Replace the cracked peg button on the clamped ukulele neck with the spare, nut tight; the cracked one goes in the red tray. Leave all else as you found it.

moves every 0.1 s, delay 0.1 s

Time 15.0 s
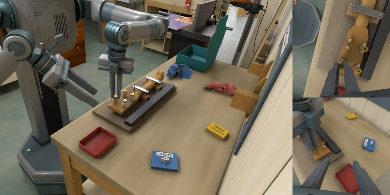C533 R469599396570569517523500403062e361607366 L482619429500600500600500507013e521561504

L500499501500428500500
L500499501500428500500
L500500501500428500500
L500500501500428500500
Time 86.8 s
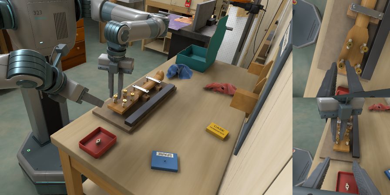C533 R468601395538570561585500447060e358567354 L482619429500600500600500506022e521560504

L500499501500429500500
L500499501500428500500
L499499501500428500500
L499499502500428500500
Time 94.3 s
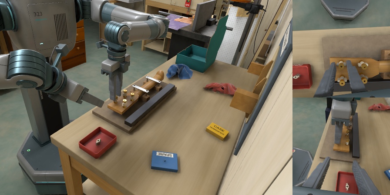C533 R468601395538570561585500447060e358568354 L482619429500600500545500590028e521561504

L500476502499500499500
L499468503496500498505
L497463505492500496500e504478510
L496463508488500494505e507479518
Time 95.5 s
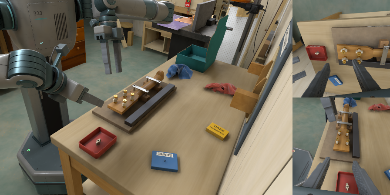C533 R468600395538570561585500447060e358567354 L479592435520588457548529583060e527547521

hold
hold
hold
hold
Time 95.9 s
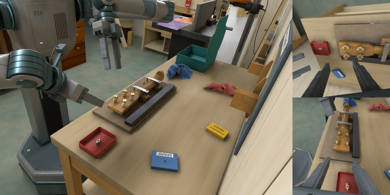C533 R468601395538570561585500447060e358567354 L478590436522585452549533581060e527547522

hold
hold
hold
hold
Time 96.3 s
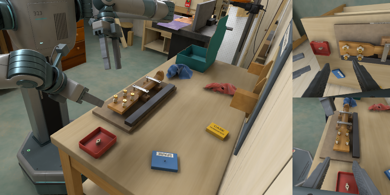C533 R468601395538570561585500447060e358567354 L478590436522585452549533581060e527547522

hold
hold
hold
hold
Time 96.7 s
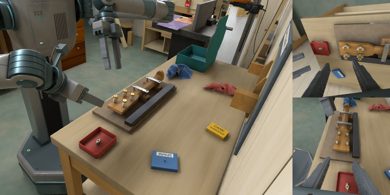C533 R468600395538570561585500447060e358567354 L479590436522585452549533581060e527547522

done
